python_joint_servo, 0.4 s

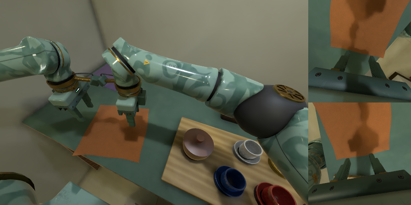R joints 102 -21 -83 71 -133 118 127, 401 189 109, -1 1 -100, 96 28 -1, 54. L joints 84 91 -64 137 131 -113 10, 353 365 108, 2 0 -100, -96 -28 -2, 54. Torso joints 216. Base. Head 22 47. Camera 195 30 449, 63 25 -73, 37 -93 0
right.servo_j([1.779, -0.373, -1.456, 1.243, -2.322, 2.052, 2.210])
right.gripper.move(0.054)
left.servo_j([1.459, 1.582, -1.126, 2.393, 2.281, -1.978, 0.179])
left.gripper.move(0.054)
torso.move(0.216)
base.move(0.000, 0.000, 0.000)
head.move(0.383, 0.821)

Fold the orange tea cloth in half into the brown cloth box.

right.servo_j([1.707, -0.378, -1.509, 1.237, -2.350, 1.996, 2.227])
left.servo_j([1.376, 1.588, -1.194, 2.396, 2.098, -1.830, 0.103])
